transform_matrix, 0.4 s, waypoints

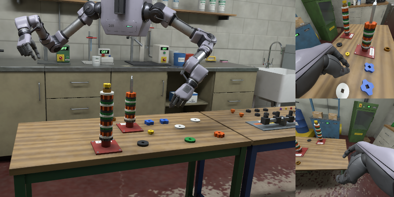R 483 -317 323, -18 42 -89, 95 31 -5, 40, tips 15 9 124, 24 84 126, 5 43 74, -11 40 66, -27 38 59. L 354 422 123, -12 -44 -89, -99 16 5, 0, tips 15 -37 125, 21 -52 126, 5 -43 74, -11 -40 66, -27 -37 60. Base. Camera 1703 708 493, -93 -29 -24, -31 95 6
right matrix: -0.258 0.949 -0.181 0.483 0.854 0.312 0.417 -0.317 0.452 -0.047 -0.891 0.323; gripper: 0.040; thumb: 0.015 0.009 0.124; index: 0.024 0.084 0.126; middle: 0.005 0.043 0.074; ring: -0.011 0.040 0.066; little: -0.027 0.038 0.059
left matrix: -0.122 -0.985 -0.119 0.354 -0.883 0.162 -0.439 0.422 0.452 0.052 -0.890 0.123; gripper: 0.000; thumb: 0.015 -0.037 0.125; index: 0.021 -0.052 0.126; middle: 0.005 -0.043 0.074; ring: -0.011 -0.040 0.066; little: -0.027 -0.037 0.060
base: 0.000 0.000 0.000

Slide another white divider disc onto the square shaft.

right gripper: 0.039; index: 0.023 0.084 0.125; middle: 0.005 0.043 0.073
left gripper: 0.042; thumb: 0.015 -0.003 0.126; index: 0.025 -0.095 0.127; middle: 0.005 -0.044 0.075; ring: -0.012 -0.040 0.066
